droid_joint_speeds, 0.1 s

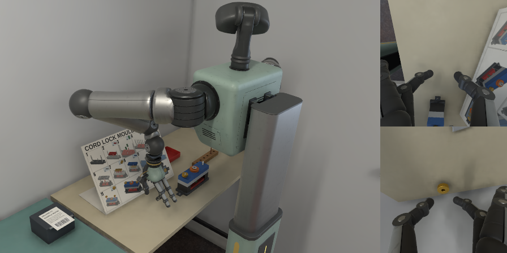R joints 78 66 -123 94 -62 -31 126, 386 -564 51, -3 -46 -88, 100 -7 0, 38, tips 0 -29 144, 23 101 131, 0 27 146, -23 100 131. L joints 84 31 -127 131 -61 -29 9, 289 155 93, 0 0 -100, 100 9 0, 42, tips 0 30 145, 23 -102 129, 0 -29 147, -23 -100 131. Torso joints 865. Base. Camera -600 1012 1018, 58 -69 -44, -74 -67 8

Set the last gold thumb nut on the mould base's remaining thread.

[-0.24, -0.17, 0.00, -0.24, 0.25, -0.01, -0.04, 0.70, 0.000, 0.000, 0.000, 0.000, 0.000, 0.000, 0.000, 0.000, 0.000, 0.000, 0.000, 0.000, 0.00, 0.00, 0.00, -0.01, 0.00, 0.00, -0.01, 0.67, 0.000, 0.000, 0.000, 0.000, 0.000, 0.000, 0.000, 0.000, 0.000, 0.000, 0.000, 0.000, 0.001, 0.000, 0.000, 0.00]
